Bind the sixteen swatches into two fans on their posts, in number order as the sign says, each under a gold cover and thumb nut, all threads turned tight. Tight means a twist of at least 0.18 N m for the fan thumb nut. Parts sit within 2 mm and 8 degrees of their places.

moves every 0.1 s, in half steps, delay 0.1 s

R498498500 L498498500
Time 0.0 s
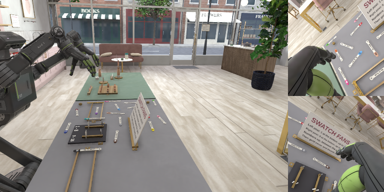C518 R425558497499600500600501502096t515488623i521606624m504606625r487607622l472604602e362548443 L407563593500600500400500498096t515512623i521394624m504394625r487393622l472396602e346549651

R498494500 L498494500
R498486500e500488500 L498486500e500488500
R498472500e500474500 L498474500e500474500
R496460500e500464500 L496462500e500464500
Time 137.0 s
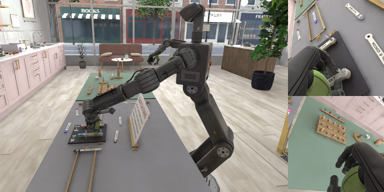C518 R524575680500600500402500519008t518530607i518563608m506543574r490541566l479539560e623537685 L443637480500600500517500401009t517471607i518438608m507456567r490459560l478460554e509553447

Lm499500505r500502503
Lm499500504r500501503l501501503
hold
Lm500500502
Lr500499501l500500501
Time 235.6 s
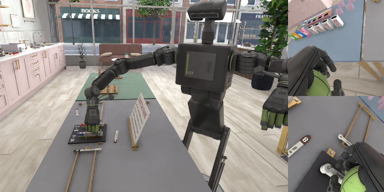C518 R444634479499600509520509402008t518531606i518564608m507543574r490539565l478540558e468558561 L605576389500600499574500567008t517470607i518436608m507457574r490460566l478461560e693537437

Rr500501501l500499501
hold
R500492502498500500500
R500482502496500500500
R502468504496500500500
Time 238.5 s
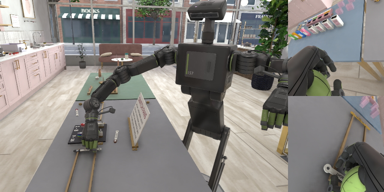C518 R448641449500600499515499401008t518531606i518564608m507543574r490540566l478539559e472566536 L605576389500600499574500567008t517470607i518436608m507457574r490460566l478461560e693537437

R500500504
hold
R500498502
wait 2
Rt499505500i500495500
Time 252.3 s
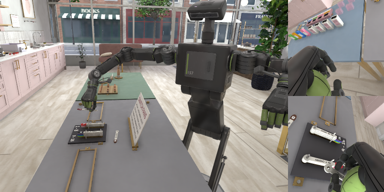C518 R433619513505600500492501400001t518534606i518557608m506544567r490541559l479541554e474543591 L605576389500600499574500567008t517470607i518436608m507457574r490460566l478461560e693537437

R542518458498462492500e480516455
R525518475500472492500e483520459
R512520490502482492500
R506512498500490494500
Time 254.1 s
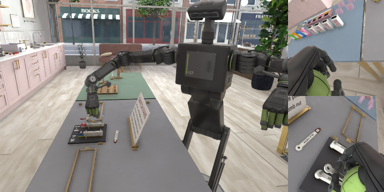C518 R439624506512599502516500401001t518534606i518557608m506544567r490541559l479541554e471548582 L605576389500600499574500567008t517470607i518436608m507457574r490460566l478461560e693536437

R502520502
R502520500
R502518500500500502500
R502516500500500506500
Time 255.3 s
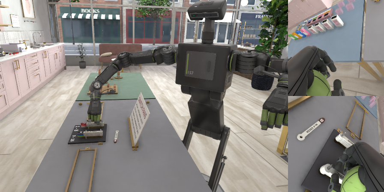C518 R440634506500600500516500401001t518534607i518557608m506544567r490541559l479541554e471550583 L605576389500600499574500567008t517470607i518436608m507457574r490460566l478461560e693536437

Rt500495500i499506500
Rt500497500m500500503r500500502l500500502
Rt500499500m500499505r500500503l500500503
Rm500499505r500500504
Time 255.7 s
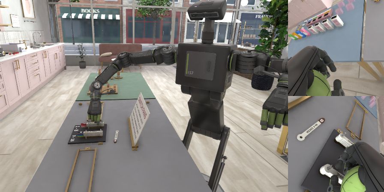C518 R440634506500600500516500401008t518530606i518563608m506544569r490541560l478541555e471550583 L605576389500600499574500567008t517470607i518436608m507457574r490460566l478461560e693536437

Rm500500502
Rm500500502r500500502l500500502
Rr500500502
hold
Rr500499501l500499501
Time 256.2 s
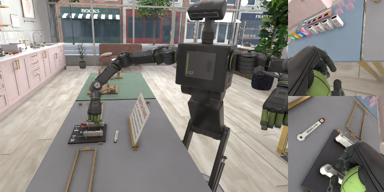C518 R440634506500600500516500401008t518530606i518563608m506543574r490541565l478540558e471550583 L605576389500600499574500567008t517470607i518436608m507457574r490460566l478461560e693536437

R502496502r500499501
R502490502
R500480502l501499501
R502466500
R504456500500498502500
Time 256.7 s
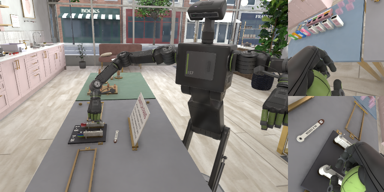C518 R440630507500600500516500401008t518530606i518563608m506543574r490540566l479539560e471548584 L605576389500600499574500567008t517470607i518436608m507457574r490460566l478461560e693536437

R510454496500488500500
R516462495500476500500
R528476487500462500500
R537494485500452500500
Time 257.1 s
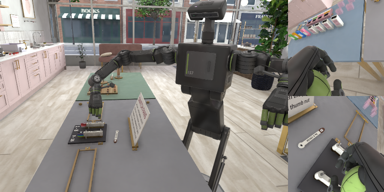C518 R443623505499600500532500405008t518530606i518563608m506543574r490540566l479539560e471547584 L605576389500600499574500567008t517470607i518436608m507457574r490460566l478461560e693536437

R543504484500444500500
R545506482502440500500
R545504482502440500500e486514451
R547504482500438500500e488512452
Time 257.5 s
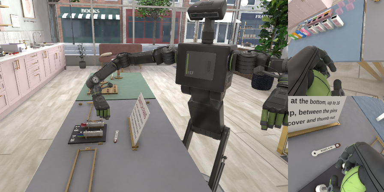C518 R452624501499600500569501428008t518530606i518563608m506543574r490540566l479539560e469551576 L605576389500600499574500567008t517470607i518436608m507457574r490460566l478461560e693537437

R545506482500438500500e490516448
R545512484502438498500e492518444
R541518483502438498500
R539524485500440500500
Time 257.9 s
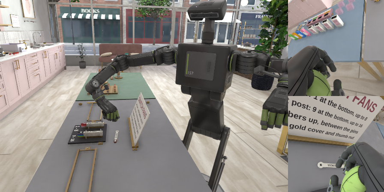C518 R461627497500600501594500466008t518530606i518563608m506543574r490540566l479539560e467554564 L605576389500600499574500567008t517470607i518436608m507457574r490460566l478461560e693537437

R535524485500446500500
R528520489500454500500
R520514493500468500500
R514508497500480500500
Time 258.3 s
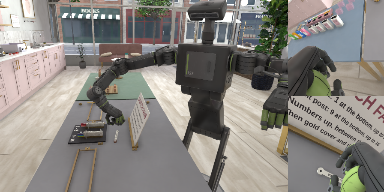C518 R467632494500600500600500500008t518530606i518563608m506543574r490540566l479539560e467558555 L605576389500600499574500567008t517470607i518436608m507457574r490460566l478461560e693537437

R506502500500490500500
R502500502
hold
hold
R500506502
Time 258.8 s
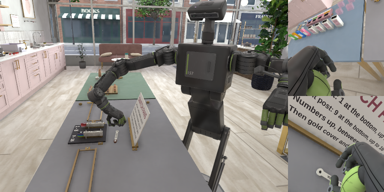C518 R468632494500600500600500505008t518530606i518563608m506543574r490540566l479539560e467559554 L605576389500600499574501567008t517470607i518436608m507457574r490460566l478461560e693537437

R502518502
R502532500
R502540500
R502538500
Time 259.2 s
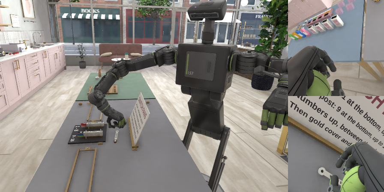C518 R468638494500600500600500504008t518530606i518563608m506543574r490540566l479539560e468562552 L605576389500600499574500567008t517470607i518436608m507457574r490460566l478461560e693537437

R502528502
R500518502e502502490
R500508502
R500502502
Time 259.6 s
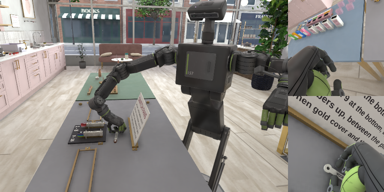C518 R468643494500600500600500504008t518530606i518563607m506543574r490540566l479539560e469563550 L605576389500600499574501567008t517470607i518436608m507457574r490460566l478461560e693536437

hold
Rt500505500i500496501
hold
R500502502i501496501
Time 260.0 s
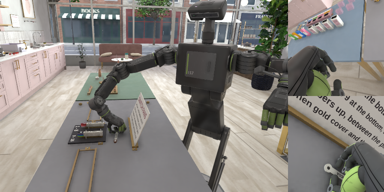C518 R469643494500600500600500504003t518534607i518560608m506543574r490540566l479539560e469563550 L606576389500600499574501567008t517470607i518436608m507457574r490460566l478461560e693537437

Rt500502500i501495500
hold
Rt500497500i499500500
Rt500500498i500498499m500501499r500500499l500500499
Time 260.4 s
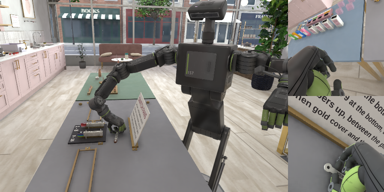C518 R469643494500600500600500504001t518534607i519558608m506543574r490540566l479539560e469563550 L606576389500600499574501567008t517470607i518436608m507457574r490460566l478461560e693537437

Rt500501498m500500497r500500497l500500497
Rt500502499i500497499m500500497
Rm500500497r500500497l501500497
Rt500502499m500500497r500500497
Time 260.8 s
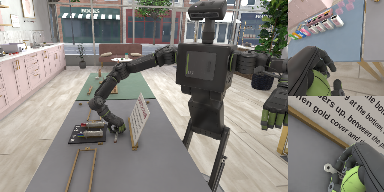C518 R469643494500600500600500504001t518534606i519557607m506543570r490540563l479539557e469563550 L606576389500600499574500567008t517470607i518436608m507457574r490460566l478461560e693537437

Rm500500497l500501498
Rm500500497r500501498
Rm500501498l500501499
R500498502
R500494502
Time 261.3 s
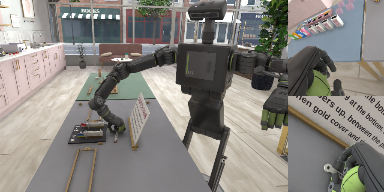C518 R469643494500600500600500504001t518534606i519557607m507544566r491541560l479540554e469563550 L606576389500600499574501567008t517470607i518436608m507457574r490460566l478461560e693537437

R498484502
R500476502500502500500
R500464504500506500500r499501499
R496454506500510500500m500500501
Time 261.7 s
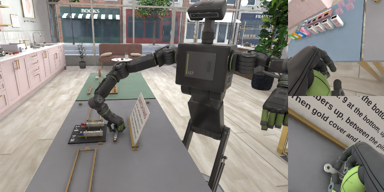C518 R468640494500600500600500503002t518534606i518557607m507544566r491541560l479540554e468561552 L605576389500600499574500567008t517470607i518436608m507457574r490460566l478461560e693537437

R490444508500520500500
R484442509500532500500
R478442511500544500500
R471446515500552500500
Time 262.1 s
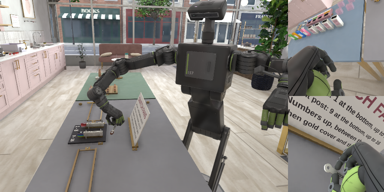C518 R466628495500600501599501485001t518534606i518557607m507544567r490542559l479540554e467556561 L605576389500600499574500567008t517470607i518436608m507457574r490460566l478461560e693537437

R467452517498556500500
R463460519498556500500
R457472520500558500500e506474550
R451482524500558500500e506476544
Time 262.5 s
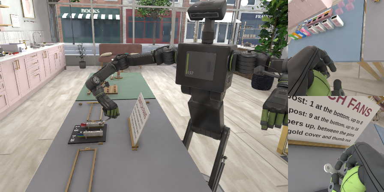C518 R458619498500600500584501446001t518534606i518557607m507544567r490542559l479540554e468550573 L605576389500600499574501567008t517470607i518436608m507457574r490460566l478461560e693537437

R447490526500558498500
R445496526502558496500
R447502524504556494500
R453508522504556492500
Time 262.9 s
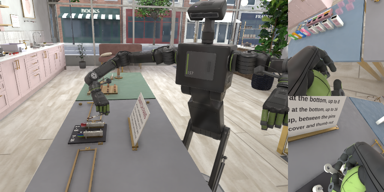C518 R447618503502600502554500416001t518534606i518557607m507544567r490542559l479540554e470548580 L605576389500600499574500567008t517470607i518436608m507457574r490460566l478461560e693537437

R465516517502550492500
R478520511502542494500
R490520508502530494500
R496514504500520494500
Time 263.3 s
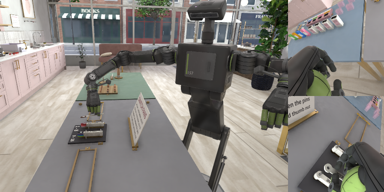C518 R440622507509600503522501402001t518534606i518557607m507544567r490542559l479540554e471548583 L605576389500600499574500567008t517470607i518436608m507457574r490460566l478461560e693537437

R500508502
hold
hold
hold
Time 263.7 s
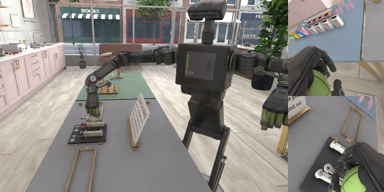C518 R440624507511599502516500401001t518534606i518557607m507544567r490542559l479540554e471548583 L605576389500600499574500567008t517470607i518436608m507457574r490460566l478461560e693537437

R502500500
R502506500500500502500
R502514500500500504500
R502520500500498504500
R504520500500498504500
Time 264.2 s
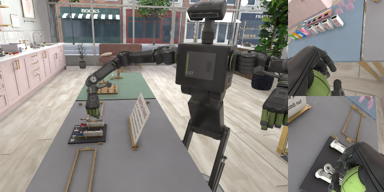C518 R440626507510600502516500401001t518534606i518557607m507544567r490542559l479540554e471549582 L605576389500600499574500567008t517470607i518436608m507457574r490460566l478461560e693537437

R502516500
R502514500498500504500
R502514502498500506500
R502514502498500510500
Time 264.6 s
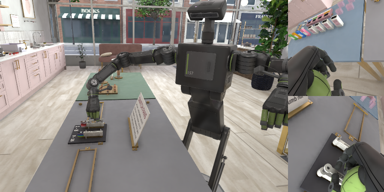C518 R440630506507600501516500401001t518534606i518557607m507544567r490542559l479540554e471550582 L605576389500600499574500567008t517470607i518436608m507457574r490460566l478461560e693537437

R502514502500500512500
R502510502500500510500
R502504502t500501500i500498499
Ri500499500
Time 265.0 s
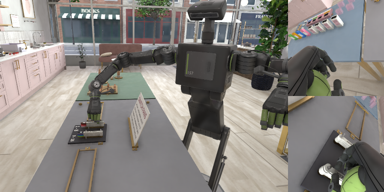C518 R439633507500600501516501401001t518534606i518557607m507544567r490542559l479540554e471550583 L605576389500600499574500567008t517470607i518436608m507457574r490460566l478461560e693537437

Rt500499500i500501500
R502498500t500497500i500504500
Rt500496500i499505500
Ri499504500m500499503r500499503l500500502
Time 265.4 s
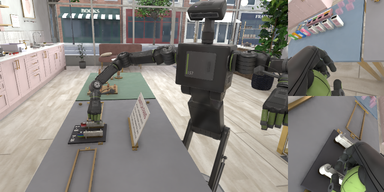C518 R440633506500600501516501401005t517532606i518560607m507544567r490542559l479540554e471550583 L605576389500600499574500567008t517470607i518436608m507457574r490460566l478461560e693537437

Rt500499500m500499505r500498503l500500503
Ri500501500m500500505r500498503
Rm500500502r500500502l500500502
Rm500500502r500500502
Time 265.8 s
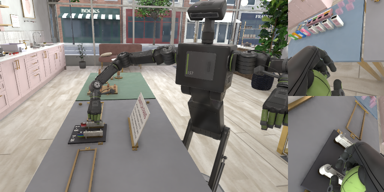C518 R440633506500600501516501401008t517531606i518563607m507543572r490540563l478540557e471550583 L605576389500600499574500567008t517470607i518436608m507457574r490460566l478461560e693537437

Rr500500502l500500501
Rm500500502r500500502
Rl500499501
hold
R500492502l501499501
R500484502
R502470502498500502500
